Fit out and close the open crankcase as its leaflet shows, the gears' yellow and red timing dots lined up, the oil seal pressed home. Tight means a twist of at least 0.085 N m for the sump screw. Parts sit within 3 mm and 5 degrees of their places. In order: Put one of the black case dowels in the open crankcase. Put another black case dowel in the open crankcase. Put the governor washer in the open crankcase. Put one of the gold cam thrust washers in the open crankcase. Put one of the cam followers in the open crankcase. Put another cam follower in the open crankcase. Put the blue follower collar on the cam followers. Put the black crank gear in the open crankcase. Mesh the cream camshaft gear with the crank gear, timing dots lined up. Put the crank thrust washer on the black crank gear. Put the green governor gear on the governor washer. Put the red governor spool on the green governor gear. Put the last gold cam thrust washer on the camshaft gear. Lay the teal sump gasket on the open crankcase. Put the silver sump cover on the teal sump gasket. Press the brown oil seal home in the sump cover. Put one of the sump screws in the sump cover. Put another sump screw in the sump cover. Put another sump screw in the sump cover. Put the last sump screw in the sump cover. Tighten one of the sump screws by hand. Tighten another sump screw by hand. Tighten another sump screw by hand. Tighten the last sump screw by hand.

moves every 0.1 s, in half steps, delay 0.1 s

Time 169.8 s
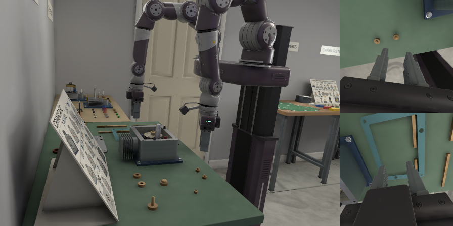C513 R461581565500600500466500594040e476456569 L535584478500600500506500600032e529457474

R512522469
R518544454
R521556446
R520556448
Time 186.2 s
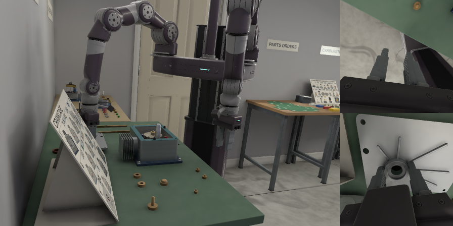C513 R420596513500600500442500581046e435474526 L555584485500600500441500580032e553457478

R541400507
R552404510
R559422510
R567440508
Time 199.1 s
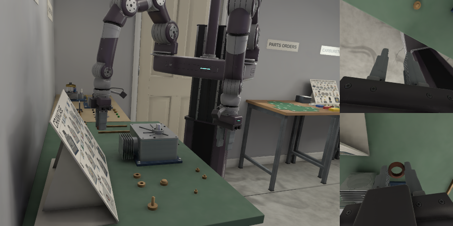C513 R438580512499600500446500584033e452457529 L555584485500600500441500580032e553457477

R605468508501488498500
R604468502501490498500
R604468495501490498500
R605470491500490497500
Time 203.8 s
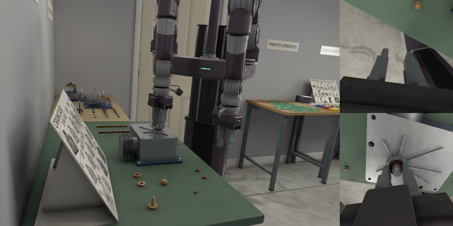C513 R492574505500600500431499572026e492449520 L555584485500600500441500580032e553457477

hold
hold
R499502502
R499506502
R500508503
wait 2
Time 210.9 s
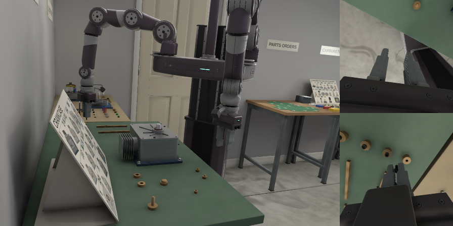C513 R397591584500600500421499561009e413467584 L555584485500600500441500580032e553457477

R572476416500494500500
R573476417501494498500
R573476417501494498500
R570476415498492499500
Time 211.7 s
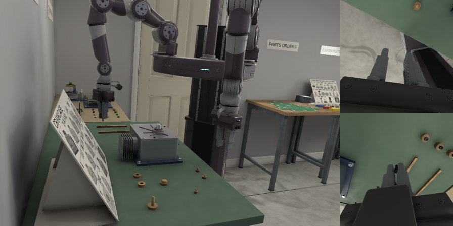C513 R427581547499600501415499553009e422455548 L555584485500600500441500580032e552457477

R572476416498492499500
R570476415498494499500
R570478415498494499500
R569478416498492499500
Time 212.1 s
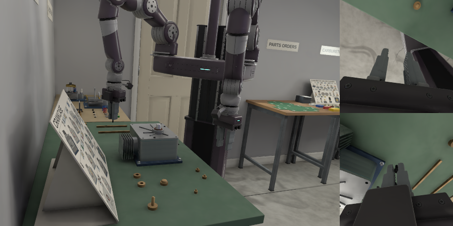C513 R442576529499600501413499549009e437450527 L555584485500600500441500580032e552457477

R569478416498492499500
R568480414498494499500
R568484414498494499500
R567488412498492499500
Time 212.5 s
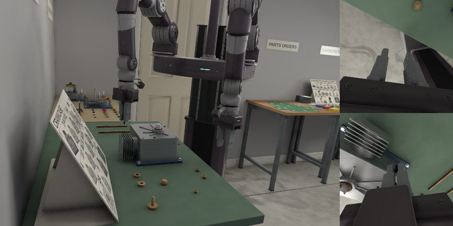C513 R458572511499600501410499544009e457446514 L555584485500600500441500580032e552457477

R569492412498492499500
R565496414498494499500
R560496418500494500500
R549500434
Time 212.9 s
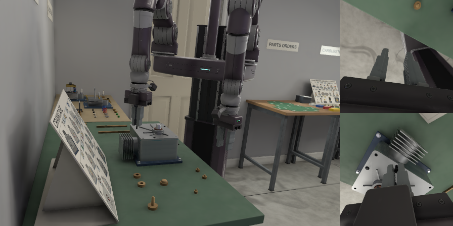C513 R473571493500600500408500540009e474445506 L555584485500600500441500580032e552457477

R530510460498498499500
R515514482498498499500
hold
hold
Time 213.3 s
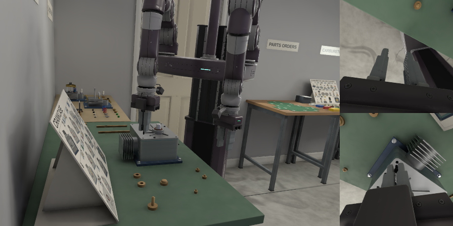C513 R479573485500600501407500538009e481448503 L555584485500600500441500580032e552457477

R499498502
hold
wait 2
R498500503
hold
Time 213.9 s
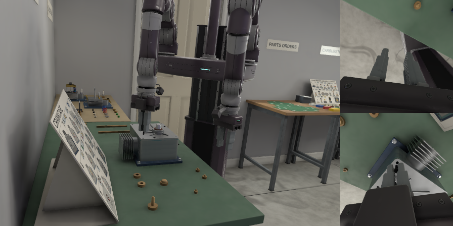C513 R479573485500600500407500538009e481449503 L555584485500600500440500580032e553457477

hold
R500498503
hold
R500500503
R500510503
R500518503
R500518503
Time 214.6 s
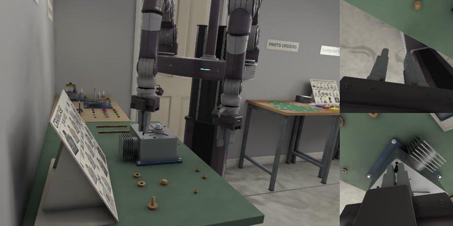C513 R479574485500600500407500538009e481450503 L555584485500600500441500580032e553457477

R500516503
hold
R500502503
hold
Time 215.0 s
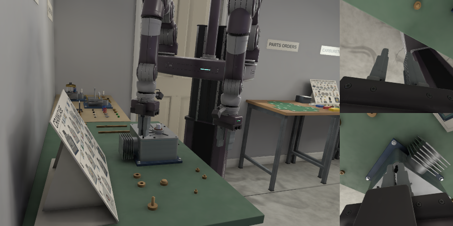C513 R479577485500600500407500538009e481453502 L555584485500600500441500580032e553457477

hold
R499502502
R499506502
R500508503
R500508503
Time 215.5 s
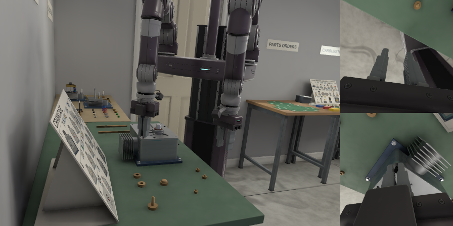C513 R479578485500600500407500538009e481454501 L555584485500600500441500580032e553457477

R500498503500500500500
hold
hold
hold
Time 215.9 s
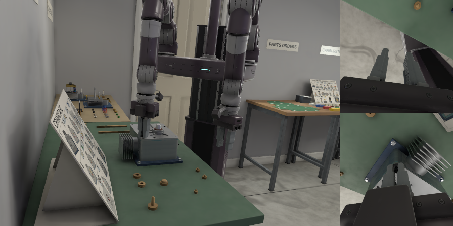C513 R479579485500600501408499538009e481454501 L555584485500600500441500580032e553457477

hold
R500498503500500500511
hold
hold
hold
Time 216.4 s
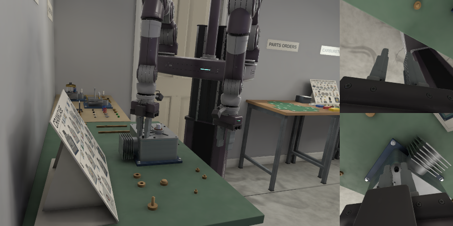C513 R479579485500600501408499538020e481454501 L555584485500600500441500580032e553457477

hold
R497490505
R492480511498500499508
R478480528
R460488550498498499500
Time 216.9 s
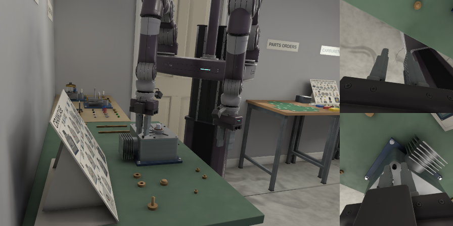C513 R476576488500600500408500538020e479451503 L555584485500600500441500580032e553457477

R444494568
R434498576500498500500
R432500582
R433500585500498500500
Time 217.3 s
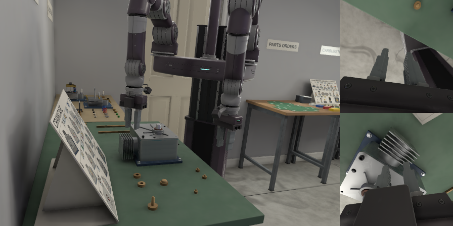C513 R464575501500600500407500537028e469449507 L555584485500600500440500580032e553457477

R432502582500496500500
R434508580
R435514579
R434518580502498501500
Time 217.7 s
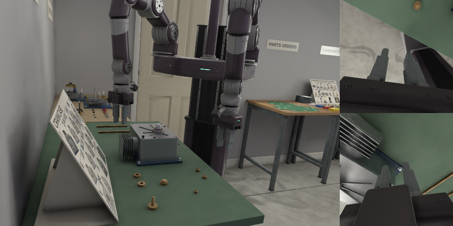C513 R447577520501600499406501535028e446451519 L555584485500600500440500580032e553457477

R434520580
R435520579502498501500
R433520578
R435520579499498502500
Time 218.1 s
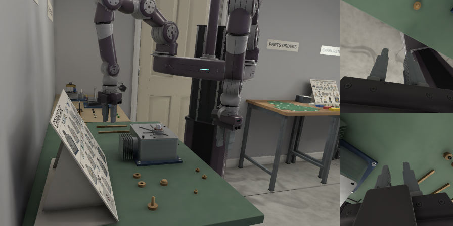C513 R434581535501600500406501534028e433454531 L555584485500600500440500580032e553457477

R433518578499498502500
R433518578502498501500
R433520578502498501500
R433520578502498501500
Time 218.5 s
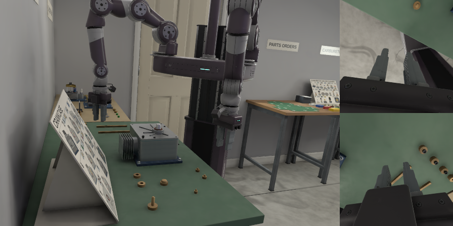C513 R419586552501600499405501532028e421458551 L555584485500600500440500580032e553457477

R432520579500498503500
R433520578500498503500
R437518573500498500500
R438516567500498500500
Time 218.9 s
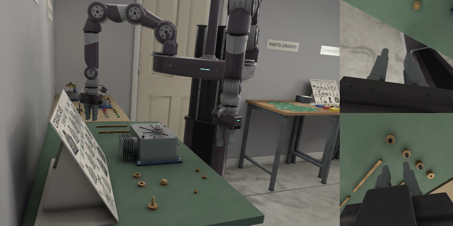C513 R405590569501600500405501531028e415464568 L555584485500600500441500580032e553457477

R453516553
R471518534
R488514516
R497504505
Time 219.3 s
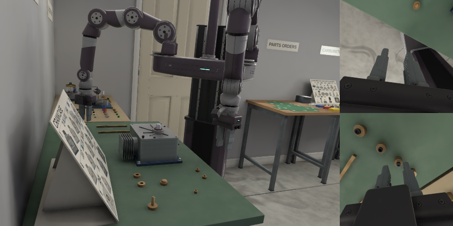C513 R396594579501600500405501530028e413469578 L555584485500600500441500580032e553457477

hold
hold
R502498501
hold
hold
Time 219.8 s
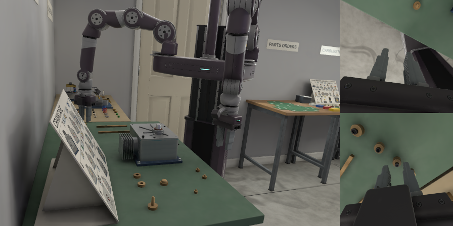C513 R395595579501600500405500530028e413470578 L555584485500600500441500580032e552457477

R504498501
hold
hold
R500508500500500500489
R500518500
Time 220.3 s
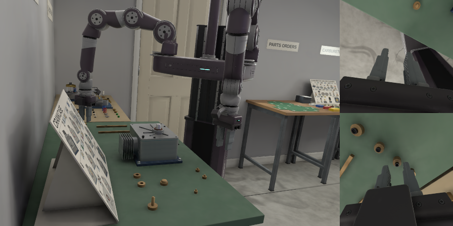C513 R396595579500600500405500530028e413470579 L555584485500600500441500580032e552457477

R500518500
R502514501
R502512501
R504510501
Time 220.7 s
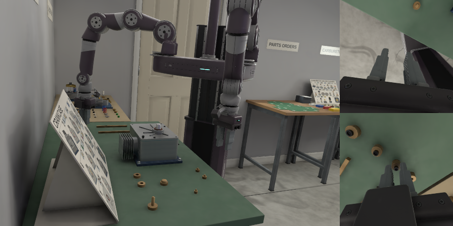C513 R395599579501600500405501530017e412474578 L555584485500600500441500580032e552457477

R503504500
hold
R502498501
hold
R503498500499500502483
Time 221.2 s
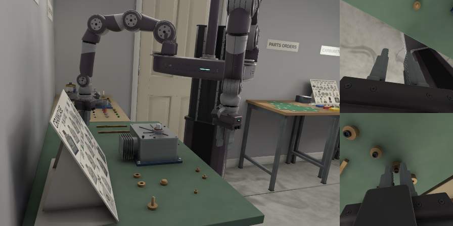C513 R395601579501600500405501530017e412476579 L555584485500600500441500580032e552457477

hold
hold
hold
R502494501
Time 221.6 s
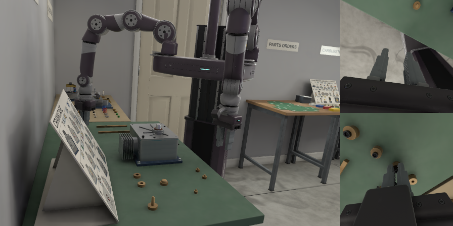C513 R395601579500600500405500530009e412476579 L555584485500600500441500580032e552457477

R502478501
R506460499
R515454489500498500500
R528458474
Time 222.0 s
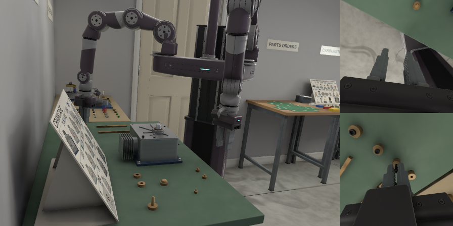C513 R396594578500600500404500529009e413469578 L555584485500600500441500580032e553457477

R548466456
R564470440500498500500
R574470430
R577470429501496498500
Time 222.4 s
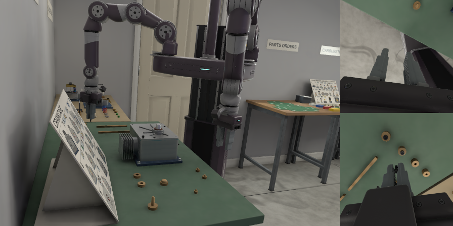C513 R409587566499600500404499528009e416461566 L555584485500600500441500580032e552457477

R578470430
R580470432498498499500
R582470433498498499500
R583470434498496499500
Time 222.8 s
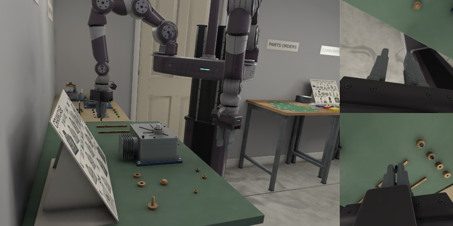C513 R424582552499600501404499527009e422456554 L555584485500600500441500580032e552457477

R582470436
R584470437498498499500
R584472437498496499500
R585472438
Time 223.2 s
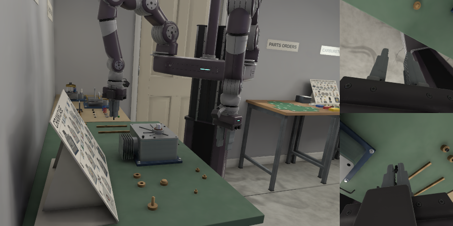C513 R442575538499600501403499525009e434450535 L555584485500600500441500580032e552457477

R586472441
R586474441498496499500
R588478442
R590480441
